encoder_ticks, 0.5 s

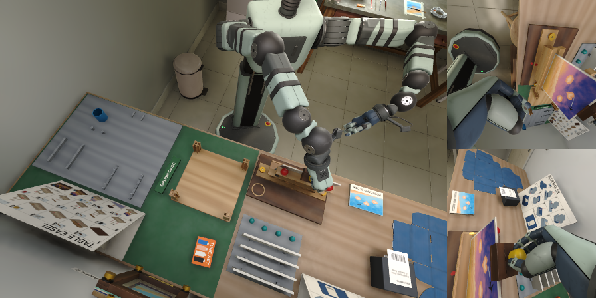R joints 126 -14 -1 49 -31 -46 26, 639 5 312, -24 13 -96, 93 32 -19, 14, tips 13 25 104, 19 51 105, 0 53 105, -9 36 47. L joints 124 72 55 111 35 -37 89, 478 189 283, 40 -92 -2, 24 9 97, 0, tips 18 -37 68, 14 -40 105, 5 -37 63, -8 -34 56. Torso joints 764. Base. Camera 806 -331 962, -41 7 -91, 11 99 3
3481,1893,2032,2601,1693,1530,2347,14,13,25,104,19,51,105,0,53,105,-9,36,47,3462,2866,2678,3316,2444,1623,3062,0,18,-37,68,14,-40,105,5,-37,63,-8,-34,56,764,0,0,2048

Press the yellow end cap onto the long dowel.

3482,1892,2033,2602,1694,1529,2348,0,13,60,85,17,33,97,4,33,95,-8,36,47,3463,2866,2679,3317,2444,1624,3063,0,18,-37,68,14,-40,105,5,-37,62,-8,-34,56,764,0,0,2048
